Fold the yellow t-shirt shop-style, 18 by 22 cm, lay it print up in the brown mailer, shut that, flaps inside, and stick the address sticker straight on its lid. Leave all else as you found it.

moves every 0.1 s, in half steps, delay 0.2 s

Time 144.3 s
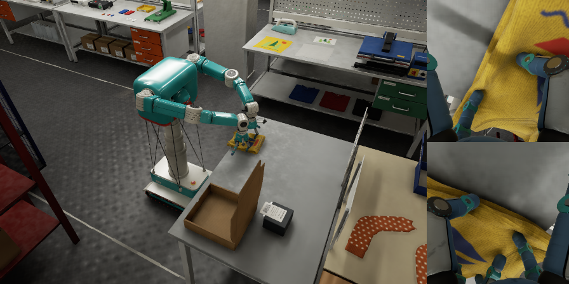C542 R535830607505600502427502569059t500464623i595500610m500536623r408500612e462758598 L550830635501600495572496431059t500536623i596500609m500464623r404500608e521762703

R498504501 L496504502
R496504502 L496504502t500501501
R493504504 L493504504m500499500
R489502504m500501500 L489504506
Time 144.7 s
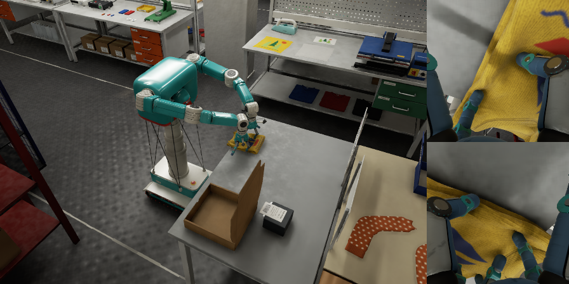C542 R535830607505600502427502569059t500464623i595500610m500536623r408500612e462758597 L550830635501600495572496431058t500537623i596500609m500465623r404500608e521762703

R487502505m500503500 L486504508t500499500
R485502506 L484502509m500497501
R486502508m500505501 L486502508m500496501
R488500507m500506502 L489502509t500498499m500495501
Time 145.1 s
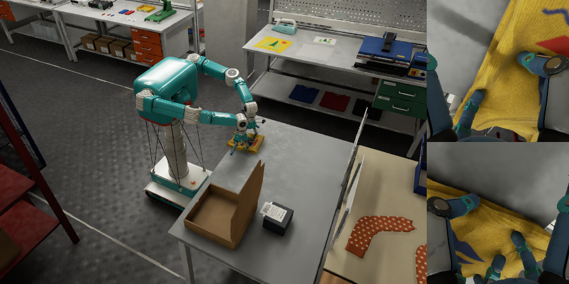C542 R533830608505600502427502569056t500463623i595500610m500533622r408500612e461756594 L548830636502600495572496431058t500538624i596500609m500466622r404500608e523761706

R491500505m500507502 L489504506
R493502504m500507502 L491504505m500495502
Rm500507502 Lm500495502
Rm500507502 Lt500499500m500494501
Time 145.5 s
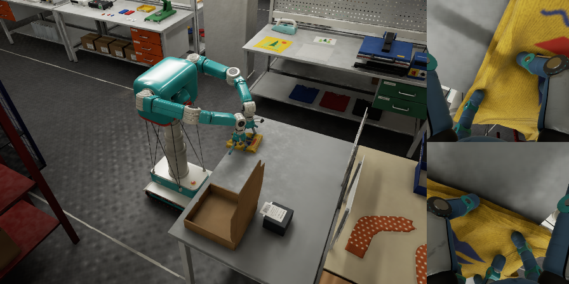C542 R531830610505600502427502569057t500463623i595500610m500534622r408500612e460755593 L546830637502600495572495431057t500536623i596500609m500465622r404500608e524761707

Lm500494501
Rm500508501
Lm500494501
Lm500494502
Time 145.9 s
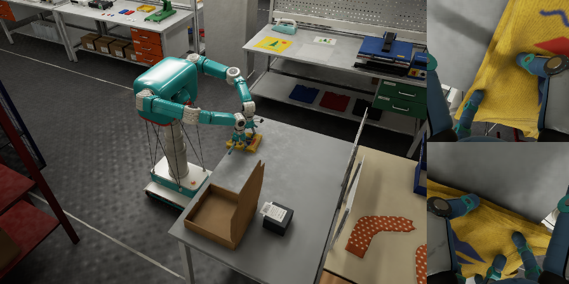C542 R531830610505600502427502569058t500464623i595500609m500535623r408500612e460755593 L546830637502600495573496431058t500536623i596500609m500465623r404500608e524761707

hold
hold
Rm500506502 Lt500500501
Lm500494501
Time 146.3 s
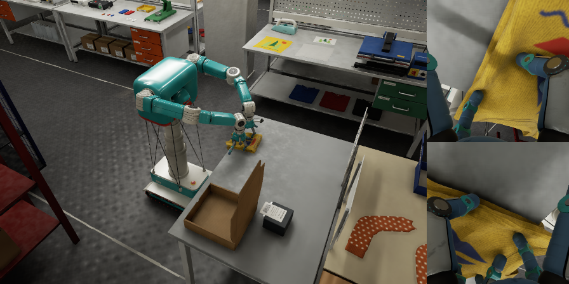C542 R531830610505600502427502569060t500464623i595500609m500537623r408500612e460755593 L546830637501600495573496431058t500536623i596500609m500464623r404500608e524761707

hold
hold
Rm500505501
hold
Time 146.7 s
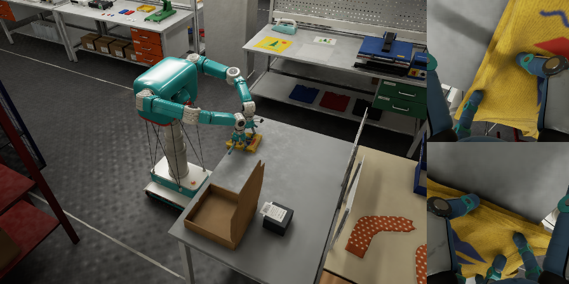C542 R531830610505600502427502569060t500464623i595500609m500537623r408500612e460755593 L546830637501600495573496431059t500536624i596500609m500463623r404500608e524761707

Lt500500499
Lm500495501
hold
hold
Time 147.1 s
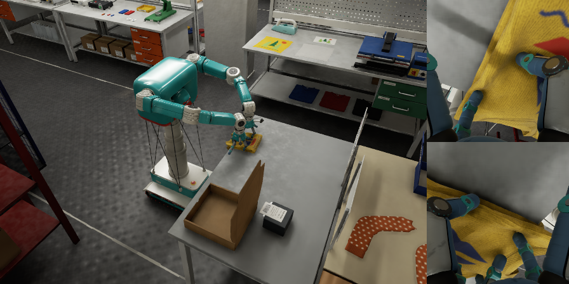C542 R531830610505600502427502569060t500464623i595500609m500537623r408500612e460755593 L546830637501600495573496431059t500536623i596500609m500463623r404500608e524761707

hold
hold
Rm500505501
hold
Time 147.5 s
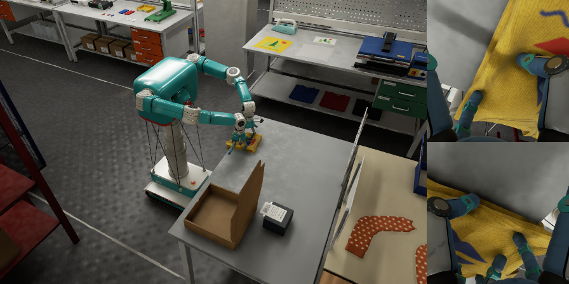C542 R531830610505600502427502569060t500464623i595500609m500537623r408500612e460755593 L546830637501600495573496431059t500536623i596500609m500463623r404500608e524761707

Lt500501501
Rm500504501 Lm500496501
hold
hold
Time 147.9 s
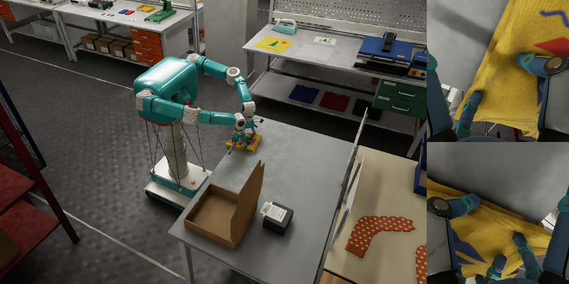C542 R531830610505600502427502569060t500464623i595500609m500537623r408500612e460755593 L546830637501600495573496431060t500536623i596500609m500463623r404500608e524761707

hold
hold
hold
hold
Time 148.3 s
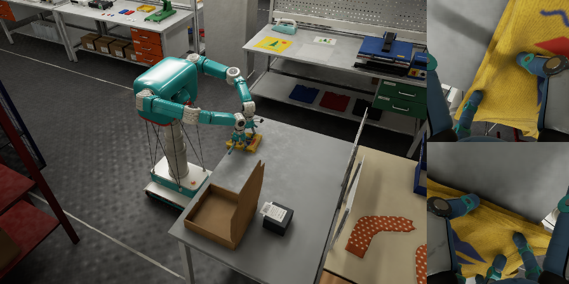C542 R531830610505600502427502569060t500464623i595500609m500537623r408500612e460755593 L546830637501600495572496431060t500537624i596500609m500463623r404500608e524761707

hold
hold
hold
Lt500500499
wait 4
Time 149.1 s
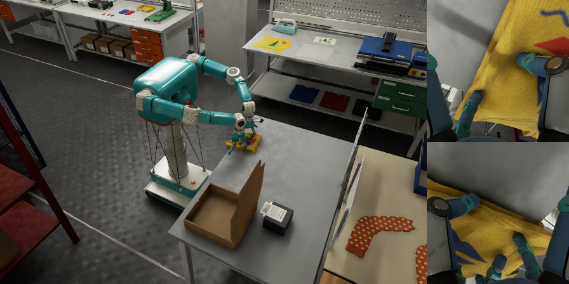C542 R531830610505600502427502569060t500464623i595500609m500537623r408500612e460755593 L546830637501600495573496431060t500537623i596500609m500463623r404500608e524761707

Rm500503501
Lt500500501
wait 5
Lm500497501
hold
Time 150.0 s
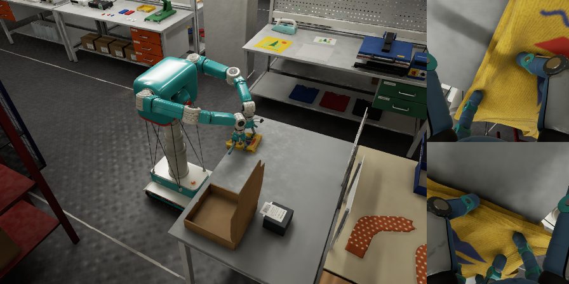C542 R531830610505600502427502569060t500464623i595500609m500537623r408500612e460755593 L546830637501600495572496431060t500537623i596500609m500463623r404500608e524761707

hold
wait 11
Lt500499500
hold
Lt500500499
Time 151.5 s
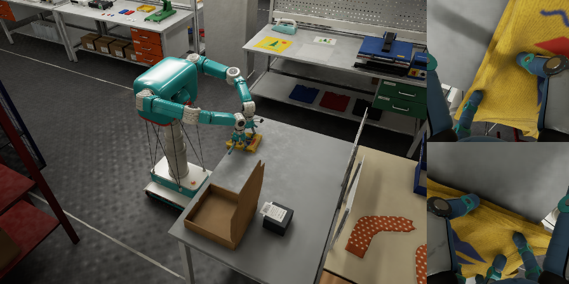C542 R531830610505600502427502569060t500464623i595500609m500537623r408500612e460755593 L546830637501600495572496431059t500536623i596500609m500463623r404500608e524761707

Lt500500499
R497496499t500493500m500511501 L499496503t500507499m500490500
R497478499499500498500t500485500m500522500 L499480503499500498500t500517500m500480500
R497460499498500496500t500477500m500533497 L497462504498500496500t500528499m500468498
R496446500497500495500t500474500m500540493 L497446504497500495500t500530499m500466496
R492444502493500492500t500479500m500522497e486448483 L495446507495500491500t500519500m500478498
R485450506489500483500m500507500e480436477 L488454511490500482500t500508501m500492500
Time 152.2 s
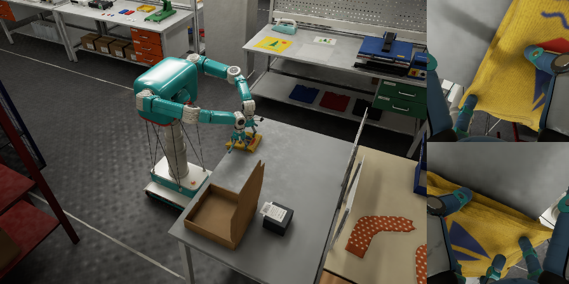C542 R530825609506600501427504569102t500445623i596500609m500561623r408500612e459750590 L546825638503600495572494431103t500558623i596500609m500440623r404500608e525756710

R476458511486500474500t500494500m500496503 L480464518486500475500t500503501
R463466516484500470500 L467470523485500472500
R454472521484500470500 L458478528484498470500
R452478524484500470500 L454482532484500470500
